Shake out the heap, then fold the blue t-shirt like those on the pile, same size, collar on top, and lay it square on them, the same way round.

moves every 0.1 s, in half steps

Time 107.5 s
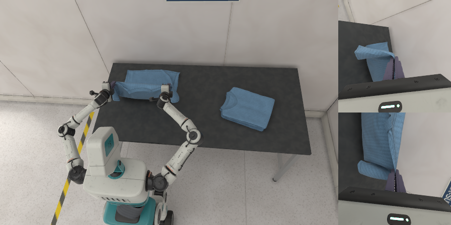C559 R464863518510550586505413550003e503830400 L366863529510550586506413550004e301853430

L500500500
hold
hold
hold
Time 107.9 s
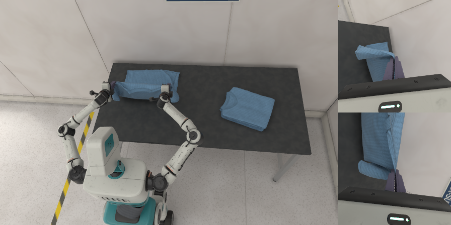C559 R464863518510550586505413550003e503830400 L366863529510550586506413550004e301853430

hold
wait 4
R500500500
R500506493 L500504493
R497522471496500501500 L497522471496500501500
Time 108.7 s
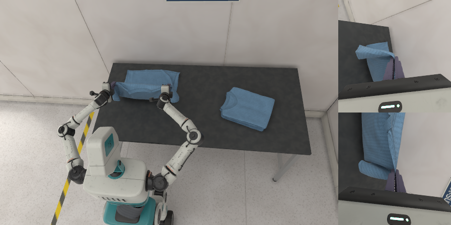C559 R464864516510550586505414550003e504830400 L366864528510550586506414550004e301854430

R495538448489500502500 L493538450489500502500
R492544441488500501500 L492544441488500501500
R492544441488500501500 L495546441488500501500
R495546441488502501500 L495546441488500501500
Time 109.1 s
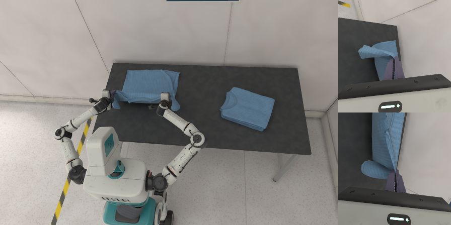C559 R462873503509557581506418557003e508831396 L364873515510557581507418557004e295857427

R495546441488502501500 L495546441487500502500
R493546440488500503500e517502482 L493546440488500503500e478506488
R493546440488500503500 L493546440489500502500e481506486
R493544440488500501500 L493546440488498501500e478510486
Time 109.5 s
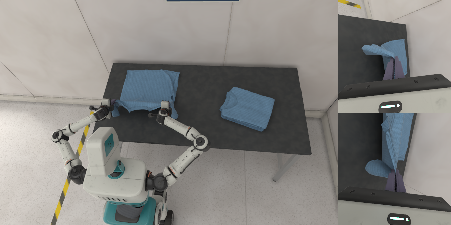C559 R461883490509564576508423563003e512832391 L363883501509564577508423563004e290859423

R492546438488500501500 L493546440488498501500e481512486
R494548437487500502500 L492546438487500502500e484512487
R494546437487500502500 L491546436487500502500e480508484
R493548435488500501500 L492548433487500502500
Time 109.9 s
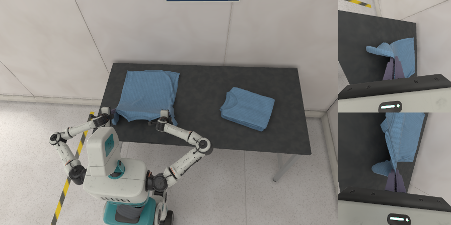C559 R459894476508571570508429570003e516835388 L361894487508570571508429570004e285862420

R492548433488500501500 L493548435487500502500
R492548433488500501500 L493548435488500503500
R493548435487500502500 L493548435489500502500
R493548440487502502500e507504493 L493546440488500501500
